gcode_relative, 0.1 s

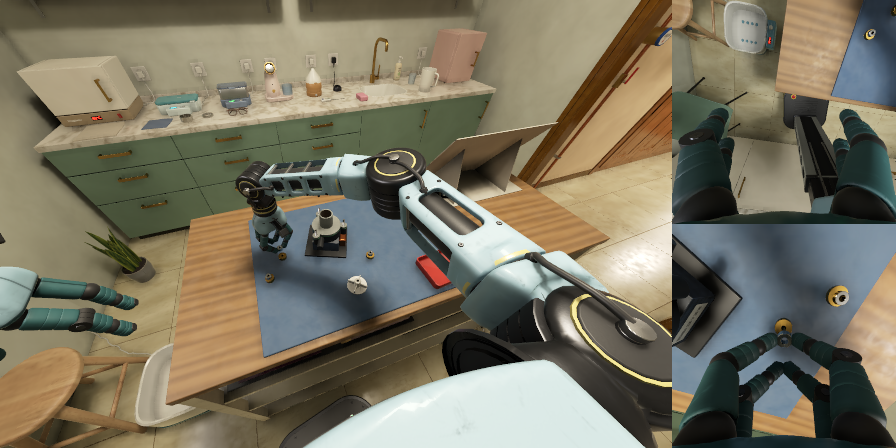R 570 -78 68, -1 0 -100, -23 97 0, 12, tips 19 -13 131, 19 15 131, -19 5 132, -19 -7 131. L 352 214 295, 0 0 -100, 0 -100 0, 112, tips 19 66 131, 19 -66 131, -19 -66 131, -19 66 131. Base. Head -28 47. Camera 125 -37 585, 60 -33 -73, -47 -88 0

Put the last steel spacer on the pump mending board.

T1 G91 G1 X0.4 Y-0.4 Z-1.2 A0.0 B0.0 C0.0 S0.0
